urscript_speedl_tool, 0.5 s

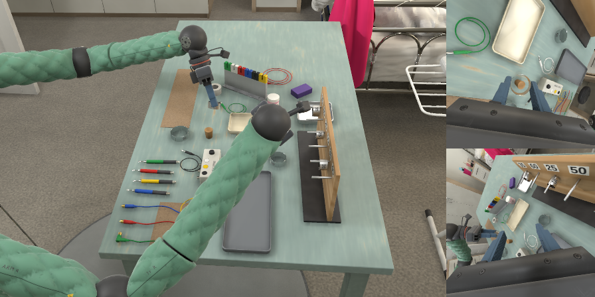R 106 761 941, 11 62 78, 62 56 -54, 62. L -62 873 1197, 28 87 -41, 7 -44 -89, 39. Base. Camera 978, -2 67 74, 100 4 0

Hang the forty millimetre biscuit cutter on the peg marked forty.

speedl(in_tool([-0.097, -0.089, 0.103, -0.10, 0.21, -0.52]), a=5) # right
rq_move(111) # right
speedl(in_tool([0.065, 0.144, 0.042, -0.62, -0.32, 0.08]), a=5) # left
rq_move(186) # left
set_base([0.000, 0.000, 0.000])
